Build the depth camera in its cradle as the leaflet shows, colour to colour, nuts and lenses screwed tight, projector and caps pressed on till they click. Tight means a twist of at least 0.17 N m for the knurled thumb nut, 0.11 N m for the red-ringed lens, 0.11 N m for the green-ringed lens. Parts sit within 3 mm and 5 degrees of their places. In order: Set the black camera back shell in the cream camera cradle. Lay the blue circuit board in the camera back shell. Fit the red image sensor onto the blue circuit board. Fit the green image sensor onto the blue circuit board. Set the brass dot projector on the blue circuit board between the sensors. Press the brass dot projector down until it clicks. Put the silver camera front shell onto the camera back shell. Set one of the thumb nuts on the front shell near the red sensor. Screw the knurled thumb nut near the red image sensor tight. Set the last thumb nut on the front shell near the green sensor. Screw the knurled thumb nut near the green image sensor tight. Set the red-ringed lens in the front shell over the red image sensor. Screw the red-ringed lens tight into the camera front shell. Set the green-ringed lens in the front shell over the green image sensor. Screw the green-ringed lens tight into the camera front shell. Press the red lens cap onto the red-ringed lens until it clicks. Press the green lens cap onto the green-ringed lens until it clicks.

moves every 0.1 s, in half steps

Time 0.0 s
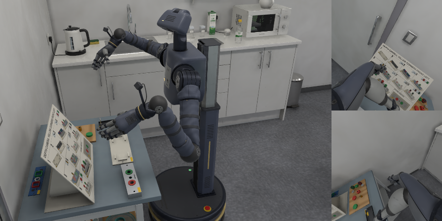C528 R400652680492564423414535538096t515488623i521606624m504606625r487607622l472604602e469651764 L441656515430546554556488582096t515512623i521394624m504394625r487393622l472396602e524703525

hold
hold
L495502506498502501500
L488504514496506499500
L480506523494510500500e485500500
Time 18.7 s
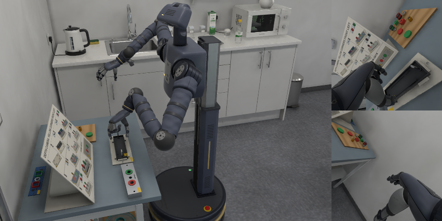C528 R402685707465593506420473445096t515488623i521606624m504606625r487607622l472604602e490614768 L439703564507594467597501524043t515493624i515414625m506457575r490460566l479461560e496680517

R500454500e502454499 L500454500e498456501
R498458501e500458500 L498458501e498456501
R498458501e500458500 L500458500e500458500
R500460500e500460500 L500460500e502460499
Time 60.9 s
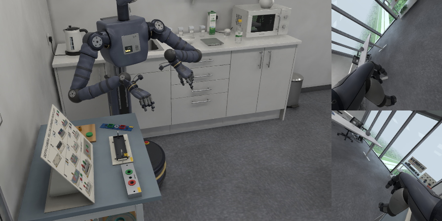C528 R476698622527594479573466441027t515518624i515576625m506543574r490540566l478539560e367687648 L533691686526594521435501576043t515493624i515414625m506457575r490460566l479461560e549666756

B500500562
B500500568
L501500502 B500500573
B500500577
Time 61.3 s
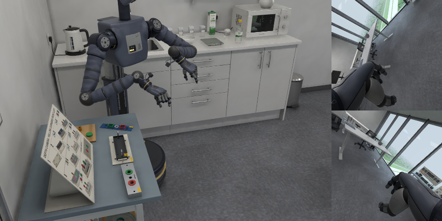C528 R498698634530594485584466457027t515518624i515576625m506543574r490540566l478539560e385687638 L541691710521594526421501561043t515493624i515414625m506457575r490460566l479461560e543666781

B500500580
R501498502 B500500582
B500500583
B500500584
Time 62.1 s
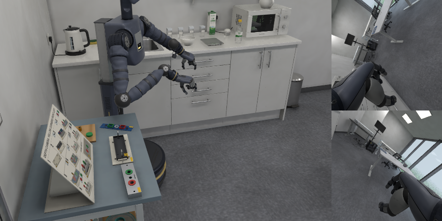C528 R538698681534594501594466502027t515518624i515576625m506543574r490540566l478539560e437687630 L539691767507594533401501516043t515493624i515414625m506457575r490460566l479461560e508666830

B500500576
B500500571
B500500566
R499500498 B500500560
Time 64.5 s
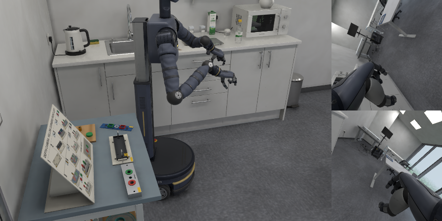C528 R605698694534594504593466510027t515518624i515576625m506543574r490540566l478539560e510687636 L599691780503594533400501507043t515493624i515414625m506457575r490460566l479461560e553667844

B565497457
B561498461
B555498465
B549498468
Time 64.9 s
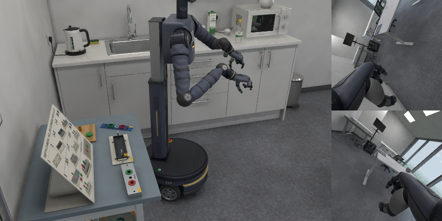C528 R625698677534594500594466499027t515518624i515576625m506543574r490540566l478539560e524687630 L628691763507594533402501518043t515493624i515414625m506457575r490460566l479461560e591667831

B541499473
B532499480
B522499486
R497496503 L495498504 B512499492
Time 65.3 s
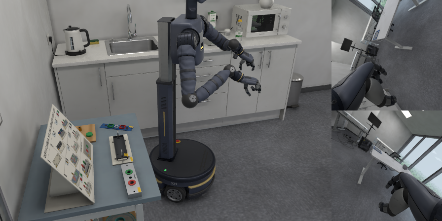C528 R633698668534594498594466494027t515518624i515576625m506543574r490540566l478539560e530687626 L642691753509594533403501524043t515493624i515414625m506457575r490460566l479461560e612667822

B504499497
B501499496
B503499491
B506499485
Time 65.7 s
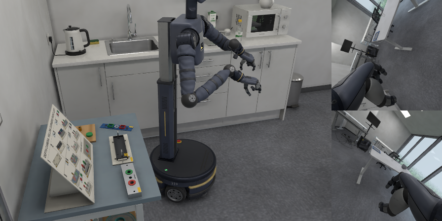C528 R633697666534594497594465492027t515518624i515576625m506543574r490540566l478539560e531687625 L643691752510594532403501526043t515493624i515414625m506457575r490460566l479461560e614667821

B508499480
B509499477
B511499473
B514499468
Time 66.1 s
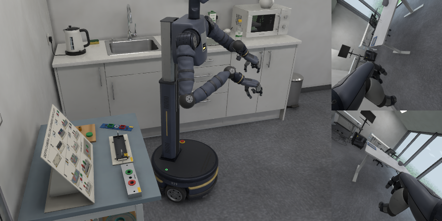C528 R632697656534594495593466485027t515518624i515576625m506543574r490540566l478539560e527687624 L648691741512594531406501533043t515493624i515414625m506457575r490460566l479461560e624667813

R499500498 L501500498 B516499464
B517499461
B519499456
R498500501 B521499451
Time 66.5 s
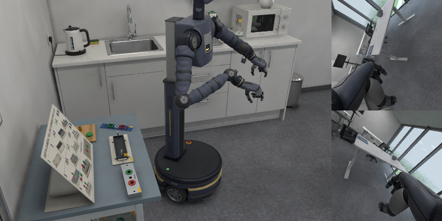C528 R628697640533594490590466473027t515518624i515576625m506543574r490540566l478539560e521687622 L656691722516594530411501545043t515493624i515414625m506457575r490460566l479461560e641667798

B522498448
L499500498 B523498444
B525498441
R499500498 B527498438
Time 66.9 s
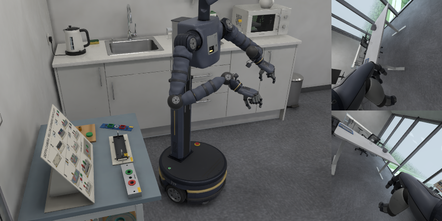C528 R620697620531594485584466457027t515518624i515576625m506543574r490540566l478539560e511687622 L662691695521594526420501560043t515493624i515414625m506457575r490460566l479461560e660667773

B528498435
B529498432
B530498429
R498500499 B531497426
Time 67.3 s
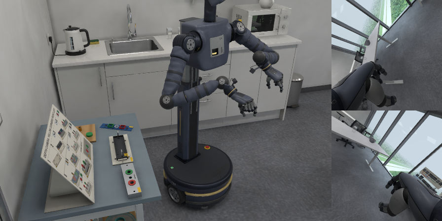C528 R609697600527594479574466442027t515518624i515576625m506543574r490540566l478539560e500687622 L663691667526594522433501574043t515493624i515414625m506457575r490460566l479461560e677667740

B532497423
B533497422
B534497421
B534497419
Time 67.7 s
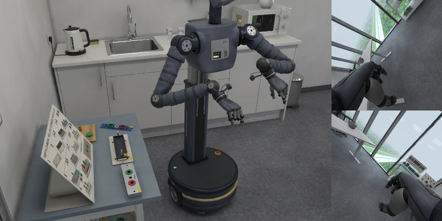C528 R584697576521594473556466424027t515518624i515576625m506543574r490540566l478539560e488687627 L656691625531594514456501590043t515493624i515414625m506457575r490460566l479461560e688667697

B535497418
B535497417
B535497416
B535497416
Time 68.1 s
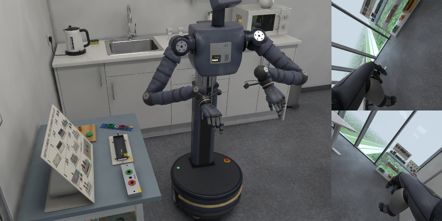C528 R557698561513594468534466412027t515518624i515576625m506543574r490540566l478539560e476687634 L638691589533594506480501598043t515493624i515414625m506457575r490460566l479461560e688667651

B536497416
B536497416
B535497416
B535497416
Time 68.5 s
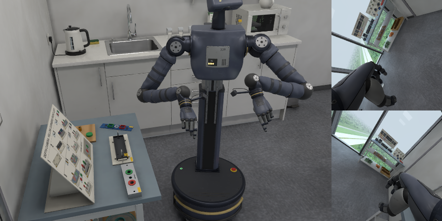C528 R526698553504594466510466407027t515518624i515576625m506543574r490540566l478539560e467687644 L612691559533594497506501600043t515493624i515414625m506457575r490460566l479461560e676667605

B535497417
B534497419
L498500501 B533497421
B533497422
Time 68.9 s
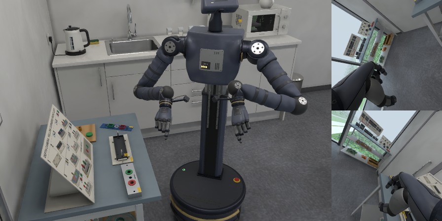C528 R495698553495594466487466407027t515518624i515576625m506543574r490540566l478539560e461687656 L579691538532594489531501595043t515493624i515414625m506457575r490460566l479461560e653667566

B532497424
B531497427
B530497431
B529497434
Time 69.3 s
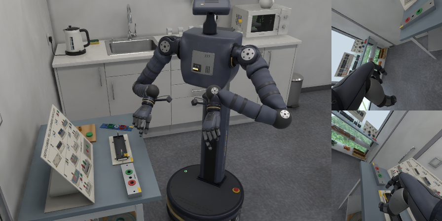C528 R467698560488594468465466413027t515518624i515576625m506543574r490540566l478539560e458687669 L546691526528594482552501585043t515493624i515414625m506457575r490460566l479461560e624667535

B528497437
B526498441
B525498445
B523498447
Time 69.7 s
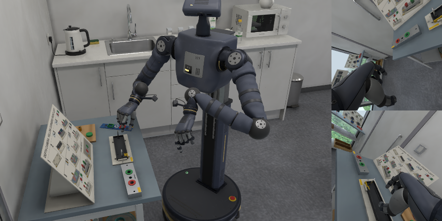C528 R446698571482594471449466421027t515518624i515576625m506543574r490540566l478539560e458687679 L517691522524594476568501574043t515493624i515414625m506457575r490460566l479461560e594667516

R502500499 B522498451
B520498455
L502500499 B519499459
B517499463
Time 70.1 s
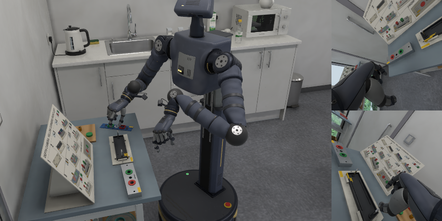C528 R431698581478594474438466429027t515518624i515576625m506543574r490540566l478539560e459687687 L494691522521594473578501563043t515493624i515414625m506457575r490460566l479461560e569667505

B515499466
B513499469
L502498501 B511499474
B509499478
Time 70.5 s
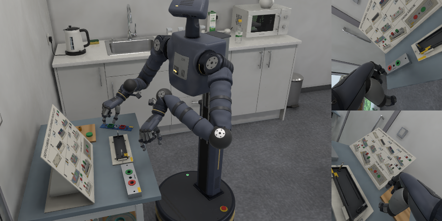C528 R423698588476594476432466435027t515518624i515576625m506543574r490540566l478539560e461687692 L481691524518594471583501556043t515493624i515414626m506457575r490460566l479461560e552667500

R502498499 B508499482
L502500499 B506499486
R501500498 B504499491
B501499494
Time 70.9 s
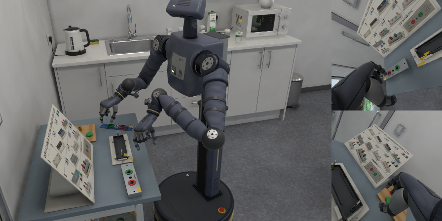C528 R420698591475594477430466437027t515518624i515576625m506543574r490540566l478539560e461687693 L475691525517594471585501553043t515493624i515414625m506457575r490460566l479461560e545667498

hold
hold
hold
hold
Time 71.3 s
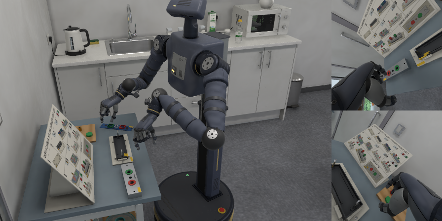C528 R420698591475594477430466438027t515518624i515576625m506543574r490540566l478539560e461687693 L475691525517594471585501553043t515493624i515414625m506457575r490460566l479461560e544667498

hold
hold
hold
B500500500
Rt500495501i501506501m500500507
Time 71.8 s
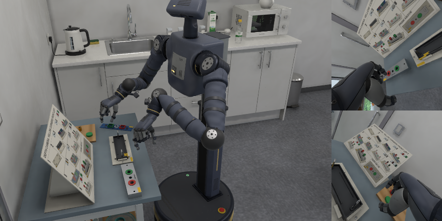C528 R420698591474594477430466438027t515518624i515576625m506543574r490540566l478539560e462687694 L475691525517594471585501552043t515493624i515414625m506457575r490460566l479461560e544667498

Rt500486502i503516502m499507526
Rt500478501i506521501m498531545
Rt500477498i506521498m500556542
Rt500483497i504513497m503551524
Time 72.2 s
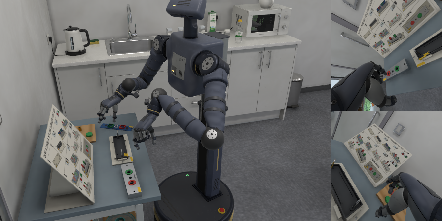C528 R420698591475594477430466438062t515500626i520596627m506559612r490540566l478539560e462687694 L475691525517594471585501552043t515493624i515414625m506457575r490460566l479461560e544667498

Ri503507498m501535506
Ri502503499m500515499
Rm499506499
R504500507502496499500t500505502i500494501m500494500 L502500493501502504500
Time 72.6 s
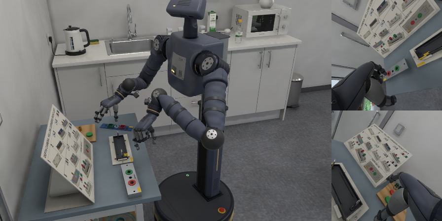C528 R420698591475594477430466438096t515488623i524605625m506606625r490540566l478539560e462687694 L475691525517594471585501552043t515493624i515414625m506457575r490460566l479461560e544667498

R516500525510482497500t500512501i500488501m500488500 L505500475504506513500
R528504546519466494500t500511501i500489500m500488500 L510500455506512525500
R538518564524454491500t500512501i500494499m500489500 L514500435506518534500
R545536572528446488500t500507499i500492499m500488500 L516500422505522536500
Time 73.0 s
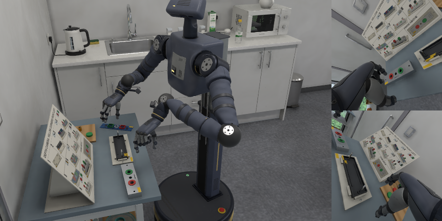C528 R425700600482597484444477420077t515501626i524592626m506592625r490540566l478539560e456676706 L476692516499596473588513546042t515493624i515414625m506457575r490460566l479461560e563658493

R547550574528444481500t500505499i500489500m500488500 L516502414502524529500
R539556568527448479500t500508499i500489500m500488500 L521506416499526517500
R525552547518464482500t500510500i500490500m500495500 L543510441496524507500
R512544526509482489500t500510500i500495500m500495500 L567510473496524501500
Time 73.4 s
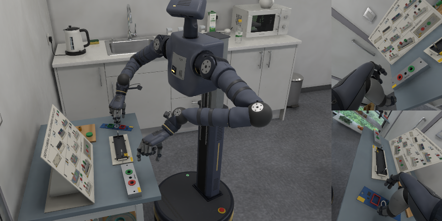C528 R434711614498600498474498403054t515510625i524580626m506578625r490540566l478539560e451660718 L481693500482595474592526529042t515493624i515414625m506457575r490460566l479461560e585633490

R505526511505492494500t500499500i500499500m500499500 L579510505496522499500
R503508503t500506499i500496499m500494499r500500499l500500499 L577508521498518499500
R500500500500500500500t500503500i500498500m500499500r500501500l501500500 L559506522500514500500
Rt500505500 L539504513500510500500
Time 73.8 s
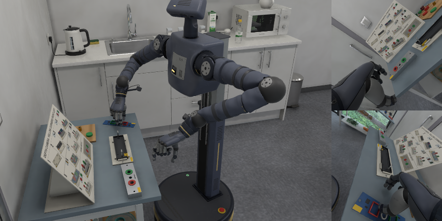C528 R435714616500600500478500403044t515516624i523575625m506574625r490540566l478539559e451659718 L496694503478594475595526516042t515493624i515414625m506457575r490460566l479461560e593611493

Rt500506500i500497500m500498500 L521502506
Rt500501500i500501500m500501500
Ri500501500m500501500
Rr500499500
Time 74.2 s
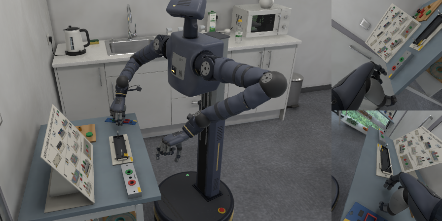C528 R435714616500600500478500403042t515519624i524575625m506575625r490541566l479539559e451659718 L499695504478594475596526514042t515493624i515414625m506457575r490460566l479461560e593608494

R501498504
R507494523
R511488545
R516484566
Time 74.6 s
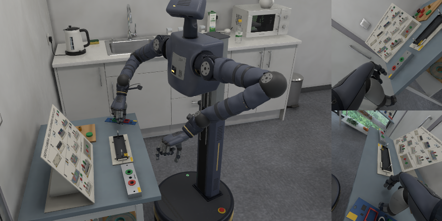C528 R436712620500600500478500403043t515518624i524576625m506576625r490540566l479539560e452654723 L499695504478594476596526514042t515493624i515414625m506457575r490460566l479461560e593608494

R518488574500502500500
R515506556
R509520529
R503518510
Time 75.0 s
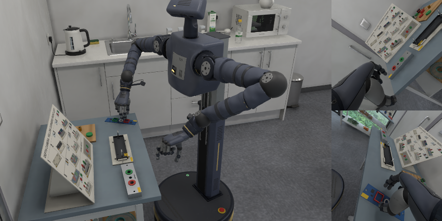C528 R439713632500600500477500403043t515518624i524576625m506576625r490540566l479539560e454639730 L499694504478594475596526514042t515493624i515414625m506457575r490460566l479461560e593608494

hold
L500500500
hold
R500504500
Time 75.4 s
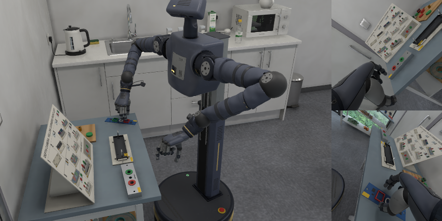C528 R439714632500600500477500403043t515518624i524576625m506576625r490540566l479539560e454639730 L499695504478594475596526514042t515493624i515414626m506457575r490460566l479461560e593608494

R500518500
R500532500
R500534500
R500526500
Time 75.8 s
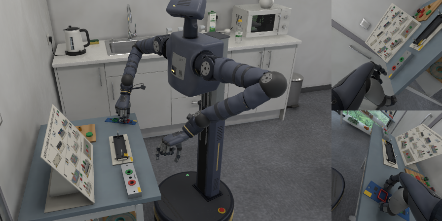C528 R439719632500600500477500403043t515518624i524576625m506576625r490540566l479539560e455643730 L499695504478594475596526514042t515493624i515414626m506457575r490460566l479461560e593608494

R500514500
hold
hold
Rt500501500i500499500m500499500
Rt500505500i500495500m500495500
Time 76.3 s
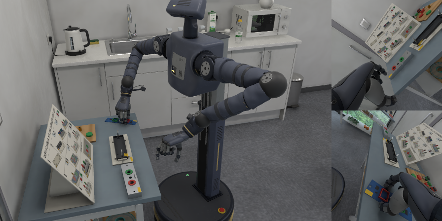C528 R439721632500600500477500403042t515518624i524575625m506575625r490540566l479539560e455644729 L499695504478594475596526514042t515493624i515414626m506457575r490460566l479461560e593608494

hold
Rt500505500i500495500m500495500
Rt500504500i500495500m500495500
Rt500504500i500495500m500495500
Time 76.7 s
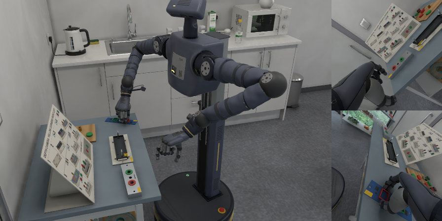C528 R439721632500600500477500403032t515523625i524569625m506571626r490540566l479539560e455644729 L499695504478594475596526514042t515493624i515414625m506457575r490460566l479461560e593608494

Rt500499500i500495500m500500499
Rt500502499i500499499m500498499
Rt501511498i499495499m500494498r500501498l500500499
Rt502520495i499492497m500491497r500500497l500500497
